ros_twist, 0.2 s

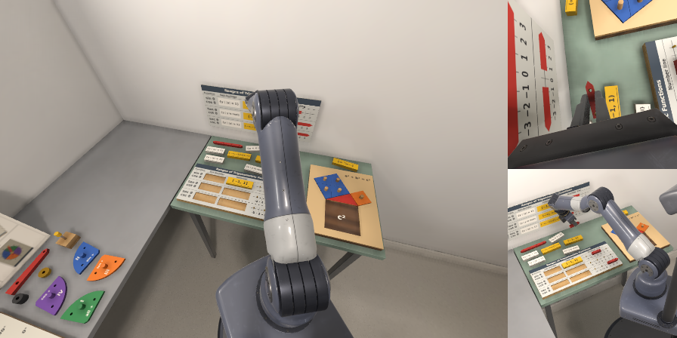R 586 -267 100, -23 -38 -90, -84 54 -1, 13. Base. Camera 11 120 719, 59 -28 -76, -42 -91 0

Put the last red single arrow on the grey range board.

twist: {linear: {x: -0.073, y: 0.057, z: 0.077}, angular: {x: 0.01, y: 0.02, z: -1.23}}
gripper: {position: 0.000}
cmd_vel: {linear: {x: 0.000, y: 0.000}, angular: {z: 0.00}}
